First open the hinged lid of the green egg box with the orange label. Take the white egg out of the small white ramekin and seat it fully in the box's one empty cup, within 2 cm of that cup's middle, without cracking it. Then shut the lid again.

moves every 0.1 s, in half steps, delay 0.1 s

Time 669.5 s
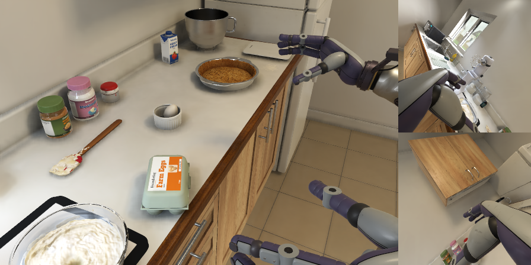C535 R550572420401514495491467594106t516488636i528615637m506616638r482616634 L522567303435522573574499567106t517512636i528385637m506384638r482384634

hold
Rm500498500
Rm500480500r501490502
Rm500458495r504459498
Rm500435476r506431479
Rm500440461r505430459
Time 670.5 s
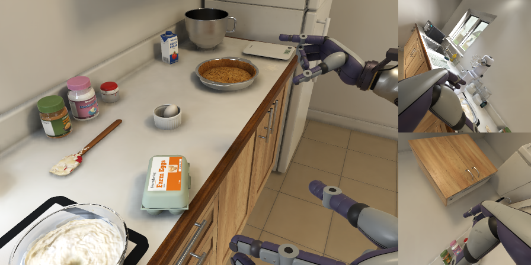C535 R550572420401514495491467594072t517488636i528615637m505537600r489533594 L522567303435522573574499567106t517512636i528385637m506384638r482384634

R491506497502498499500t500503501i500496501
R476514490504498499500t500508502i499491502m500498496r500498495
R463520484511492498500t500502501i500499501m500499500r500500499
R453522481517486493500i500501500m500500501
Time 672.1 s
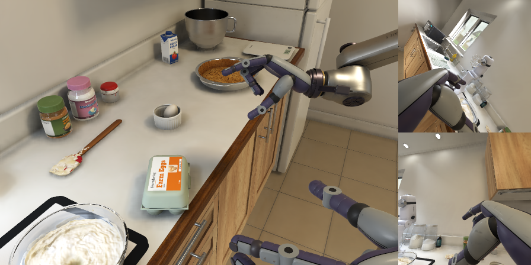C535 R521585403416546471445428543056t517499637i527606639m505536598r489531588 L522567303435522573574499567106t517512636i528385637m506384638r482384634

R464522476528480491500t500501500i500501500m500500501r500500501
R466522475528480491500t500506500i500496500m500500498r500499499
R466524475528480491500t500498499i500501499m500501501r500500501
R469526475528480491500t500502500i500498500m500501500r500499500
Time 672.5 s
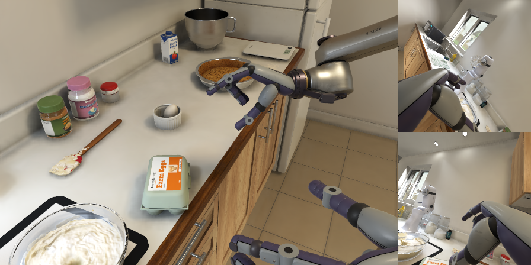C535 R513590397425559469435426517047t517505638i527600640m505536597r489530587 L522567303435522573574499567106t517512636i528385637m506384638r482384634

R469528475528480491500t500509500i499491500m500499497r500500497
R470530474529480490500t500498500i500502500m500500501r500501501
R470534474527480489500t500505500i500496500m500499499r500500499
R470538474527480489500t500491499i501506499m500501503r500501503
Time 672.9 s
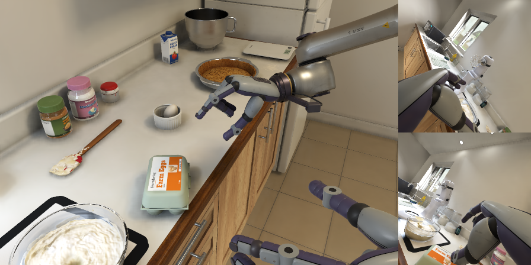C535 R507597392434570473429430491043t517507638i527598640m505536596r489530586 L522567303435522573574499567106t517512636i528385637m505384638r482384634

R471544479523484491500
R470552481518486495500
R475550488509492496500
R484536494503498498500
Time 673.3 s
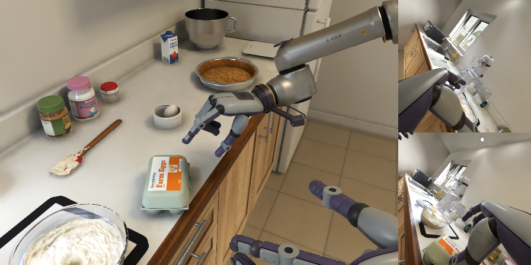C535 R501608387441577476428437472052t517500637i527601639m505536598r489531588 L522567303435522573574499567106t517512636i528385637m505384638r482384634

R492524498
R496512501
R498506501
hold
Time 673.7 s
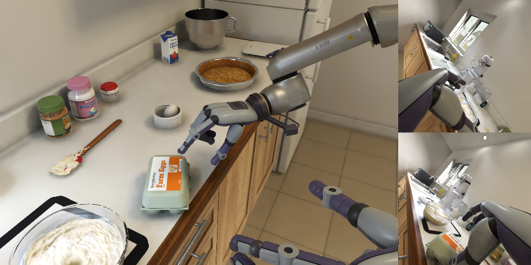C535 R499612387442578477428437472052t517500637i527601639m506536598r489531588 L522567303435522573574499567106t517512636i528385637m505384638r482384634

hold
R499502498
R494516499
R491536497
R483554497
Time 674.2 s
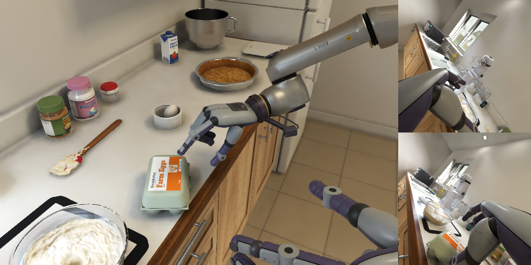C535 R499614387442578477428437471052t517500637i527601639m505536598r489531588 L522567303435522573574499567106t517512636i528385637m505384638r482384634

R478564496
R473556496
R469540497
R467522498
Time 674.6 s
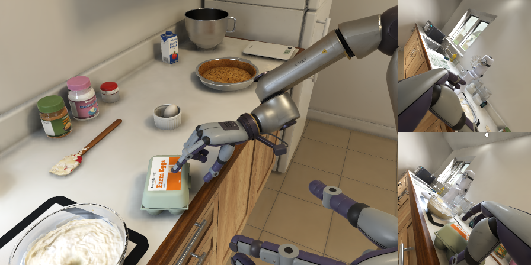C535 R494626386442578477428437472052t517500637i527601639m505536598r489531588 L522567303435522573574499567106t517512636i528385637m506384638r482384634

R470508499
R474502501
R480500499
R487496499
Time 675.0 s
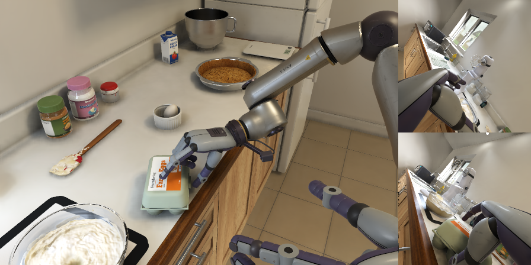C535 R488629385442578477427437472052t517500637i527601639m506536598r489531588 L522567303435522573574499567106t517512636i528385637m506384638r482384634

R493492500
R496486501
R497482499
R497476499t499502500
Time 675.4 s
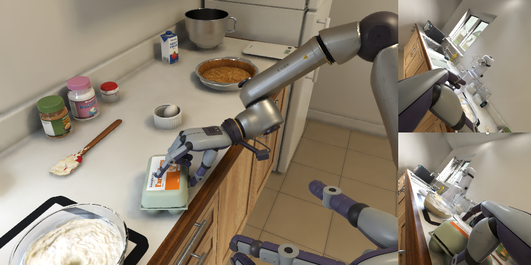C535 R486627385442578477427437472054t517499637i527601639m506536598r489531588 L522567303435522573574499567106t517512636i528385637m506384638r482384634

R496470501
R490464500
R483456500
R473446499
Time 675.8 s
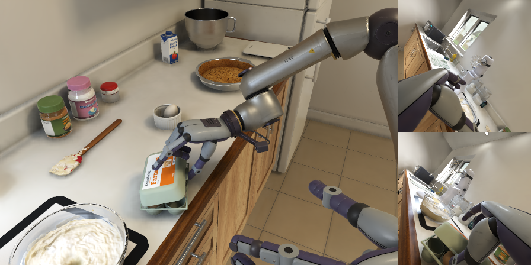C535 R484621385442578477428437472052t516500637i527601639m506536598r489531588 L522567303435522573574499567106t517512636i528385637m505384638r482384634

R464438500t501500500
R450436498
R438440498
R431456498
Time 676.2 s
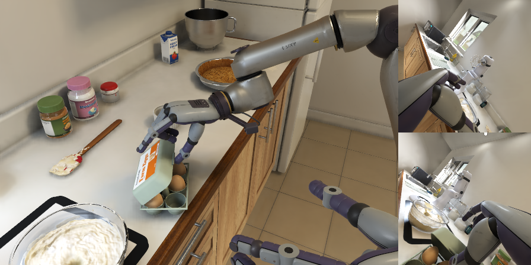C535 R476608385442578477428437471052t517500637i527601639m506536598r489531588 L522567303435522573574499567106t517512636i528385637m506384638r482384634

R427466499
R424480499t499500500
R431490498
R444498499
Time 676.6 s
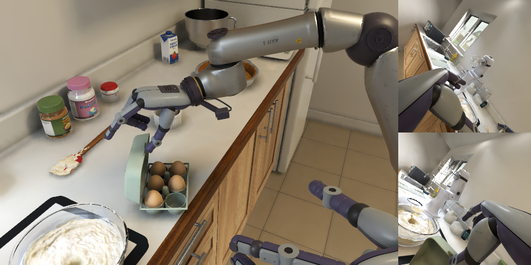C535 R461601385442578477427438471052t517500637i527601639m505536598r489531588 L522567303435522573574499567106t517512636i528385637m505384638r482384634

R461502500
R481502501
hold
hold
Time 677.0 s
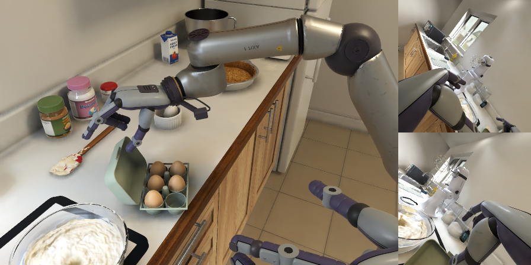C535 R452601385442578477427438471052t516500637i527601639m505536598r489531588 L522567303435522573574499567106t517512636i528385637m505384638r482384634

hold
R506504520t500502500
R512506543499504498500t500504500i500498500
R518508565495512493500t501515501i499487501m500499497r500499497
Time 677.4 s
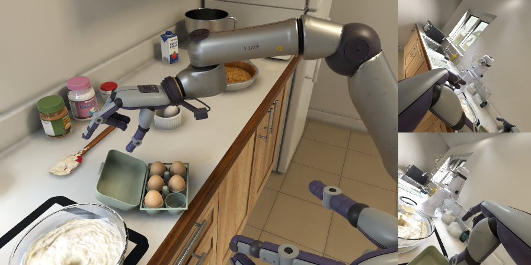C535 R452601386442578477427437472052t516500637i527601639m506536598r489531588 L522567303435522573574499567106t517512636i528385637m505384638r482384634

R522508575493518490500t500505500i500497499m500500501r500499500
R523510576491526487500i500499499m500500501
R520508569492530484500t500499499i500501499r500500502
R519508564490530482500t500505500i500495500m500500499r500500499
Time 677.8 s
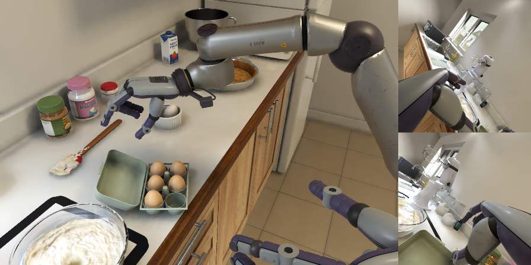C535 R457603401444581481420441484041t517508637i527596638m505536598r489530588 L522567303435522573574499567106t517512636i528385637m506384638r482384634

R518508563490530482500t501514500i499486500m500498495r500499496
R518506558492530484500t500502500i500496500m500501500r500501500
R517506556493530486500t500507500i499493500m500500499r500500499
R514506553493528486500t499497500i500502500m500501503r500501503
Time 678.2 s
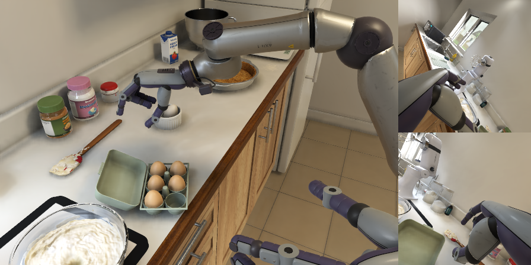C535 R461605415451586486413452507028t517517637i526587638m505535596r489530586 L522567303435522573574499567106t517512636i528385637m505384638r482384634

R514506549493526486500t499500500i500499500
R514506549494526487500t500499500
R512506550494526487500t500502500i500497500
R513506554493528486500t501504500i500496500m500500499r500500499
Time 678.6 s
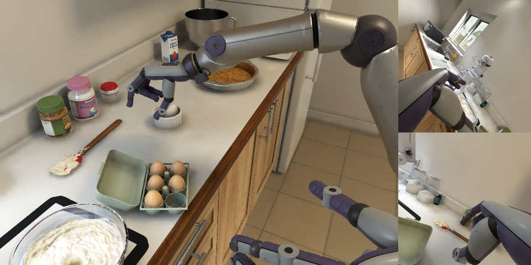C535 R464606426458590490412462527030t516515637i526587638m506536598r489531588 L522567303435522573574499567106t517512636i528385637m505384638r482384634

R515506558492530484500t501512499i499488499m500499496r500499496
R516506562492530484500t500503500i500497500m500501500r500500499
R516508562492530484500t500508499i499491499m500499499r500500498
R517510564492532484500t499499500i500501500m500501502r500501502
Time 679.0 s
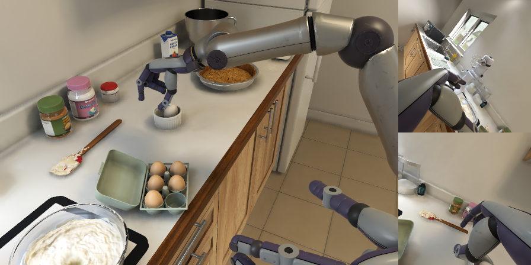C535 R468608439466594492416474547018t517523636i525579638m506536596r489530586 L522567303435522573574499567106t517512636i528385637m506384638r482384634

R516506562492532484500t499500500i500499500
R517510564492532484500t500500501i500499500m500500501
R517514564492530484500t500506499i499493499m500499498r500499498
R516522566492530484500t500502500i500499500m500500501r500499500
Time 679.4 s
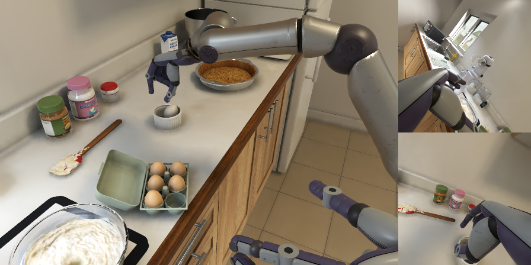C535 R472610452476597492427488567018t516523637i525578638m505537598r489531588 L522567303435522573574499567106t517512636i528385637m505384638r482384634

R515532568492526484500t500499500i500502501r500500501
R511544563494520487500t500497501
R505550547497512492500
R503544529i500501500
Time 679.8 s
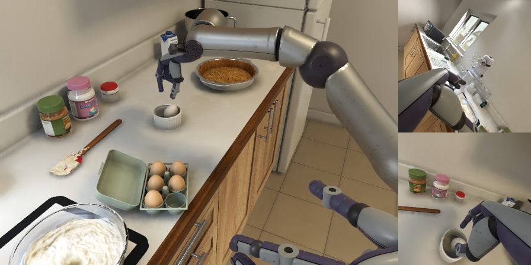C535 R475617467485598489441500581016t516525637i525577638m505536599r489531588 L522567303435522573574499567106t517512636i528385637m506384638r482384634

R498534516500502500500
R499520506
R498512501
hold
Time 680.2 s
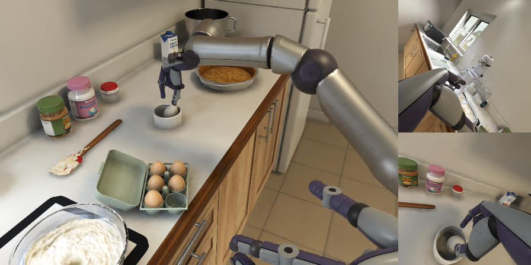C535 R475624471486598489443501582017t516524637i525578638m506536599r489531588 L522567303435522573574499567106t517512636i528385637m505384638r482384634

hold
hold
R502508499500504500500
R505518497500508500500
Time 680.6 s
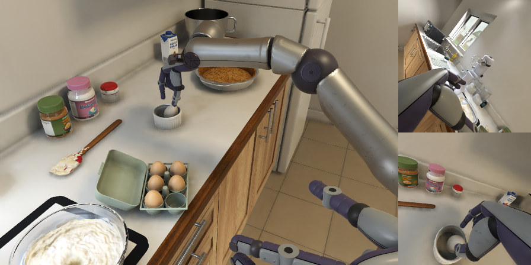C535 R475625471486598489443501582017t516524637i525578638m506536599r489531588 L522567303435522573574499567106t517512636i528385637m506384638r482384634

R505526497502508499500
R503530498500508500500
R502528499
R502522499
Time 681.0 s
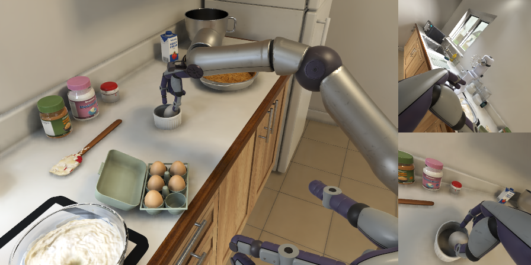C535 R476630470485598490448501585017t516524637i525578638m505536599r489531588 L522567303435522573574499567106t517512636i528385637m506384638r482384634

R500516500
R501512502
R501508502
R500504500
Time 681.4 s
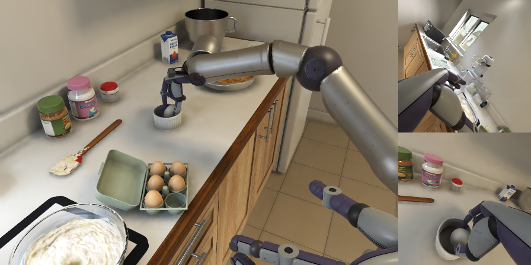C535 R476634470485598490448501586017t517524637i525578638m506536599r489531588 L522567303435522573574499567106t517512636i528385637m505384638r482384634

hold
hold
Rt500504500i500497500
Rt500506500i500494500
hold
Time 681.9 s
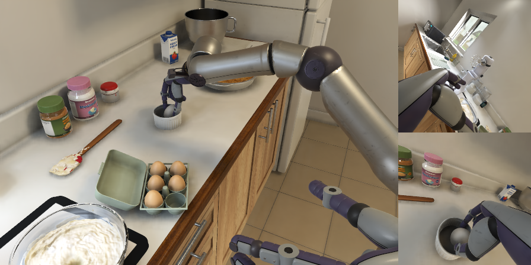C535 R476634470485598490448501586015t517526637i525577638m505536599r489531588 L522567303435522573574499567106t517512636i528385637m506384638r482384634

Rt500504499i500496499m500500499
Rt501512497i499489497m500498496r500499496
Rt502519495i499482494m500498495r500498495
R500498500t502521494i498480493m500498495
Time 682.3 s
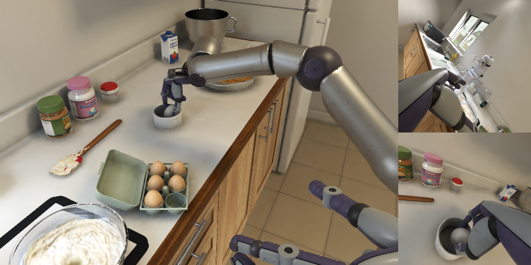C535 R476634470485598490448501586012t516527637i525575638m505536598r489531588 L522567303435522573574499567106t517512636i528385637m506384638r482384634

R500488500t502521494i498479493m500498495r500499495
R500476500m500498495r500499495
R500464500t504520495m500498495r500499495
R499454498m500498495r500499495
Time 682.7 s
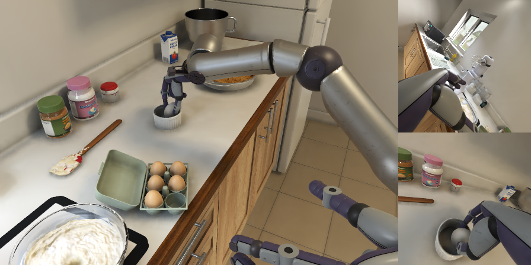C535 R476631470485598490448501586009t514529637i525574638m505533590r489529580 L522567303435522573574499567106t517512636i528385637m505384638r482384634

R500444490502496499500m500499495r500499495
R502438482504492499500t505521494m500499495r500499495
R505444468506486501500m500499495r500500495
R505460453507478500500
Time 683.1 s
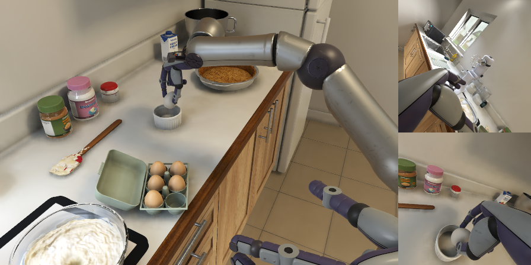C535 R476620468486599491446499584008t515528637i525574638m505532585r489527575 L522567303435522573574499567106t517512636i528385637m505384638r482384634

R503476444510472500500m500500496r500501497
R506488441512468499500
R507496442513466501500
R505498443513466501500t505520494m500501498
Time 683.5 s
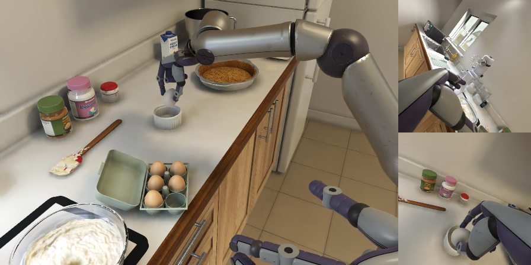C535 R477614457487599496430494572008t515528637i525574638m505531580r489528571 L522567303435522573574499567106t517512636i528385637m506384638r482384634

R504500446510466500500
R506500445510466500500
R506500448511466502500
R504500446513466501500
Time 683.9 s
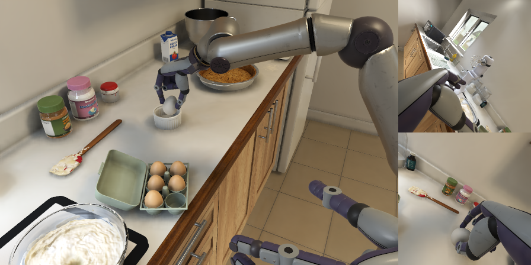C535 R479614445486599502414487550008t516528637i525574638m505532578r489528571 L522567303435522573574499567106t517512636i528385637m505384638r482384634

R504500446513466501500
R506500445510466500500
R506500445510466500500
R505500443513466501500
